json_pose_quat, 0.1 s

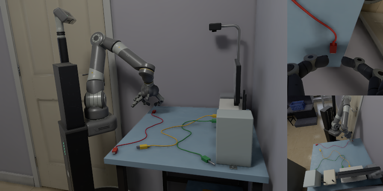R 410 -85 61, 29 35 -89, -71 70 5, 26, tips 0 -25 158, 30 124 157, 0 24 160, -30 125 156. Camera -352 -1401 505, 46 86 -24, 87 -48 -6
{"arm": {"position": [0.410, -0.085, 0.061], "rotation": [0.205, -0.372, 0.898, 0.112], "gripper": 0.026, "thumb": [0.000, -0.025, 0.158], "index": [0.030, 0.124, 0.157], "middle": [0.000, 0.024, 0.160], "ring": [-0.030, 0.125, 0.156]}}

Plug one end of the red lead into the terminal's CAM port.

{"arm": {"position": [0.412, -0.085, 0.056], "rotation": [0.205, -0.370, 0.899, 0.112], "thumb": [0.000, -0.026, 0.158], "index": [0.030, 0.124, 0.158]}}
